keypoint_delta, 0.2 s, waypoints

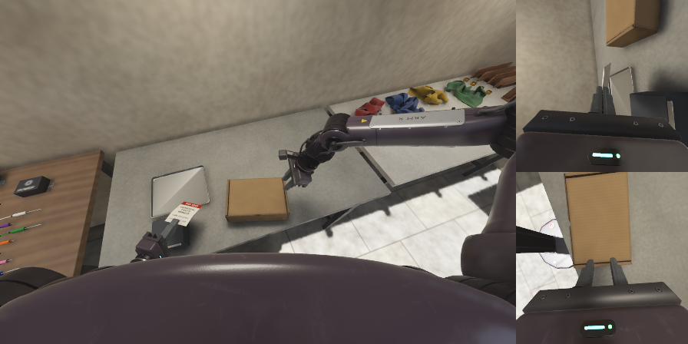R 107 575 317, -34 94 -2, -5 0 100, 30. L -271 565 160, 21 35 91, -8 94 -34, 0. Base. Head 0 57. Camera 1555, 0 84 54, 100 0 0

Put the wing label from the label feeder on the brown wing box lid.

R500500500500500500500500500 L504498541555502480558502478 B500500500 E499500
